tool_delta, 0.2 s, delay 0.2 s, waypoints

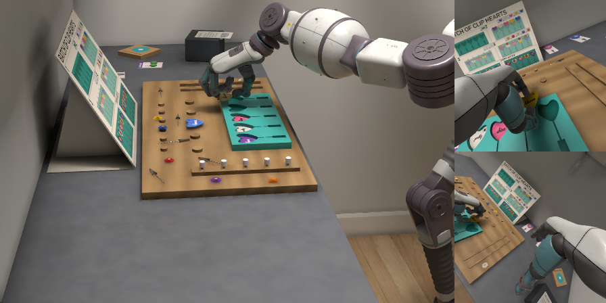R -13 413 2167, 0 100 0, -88 0 -47, 119, tips 21 -14 152, 30 130 154, 6 130 155. L -7 644 1838, -8 97 21, 99 5 15, 16, tips 24 -33 133, 26 -83 135, 8 -55 85. Camera 696, 0 40 92, 100 0 0

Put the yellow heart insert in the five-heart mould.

R500500500500500500500 L467530499496507506497t500498499i500503499m500500500
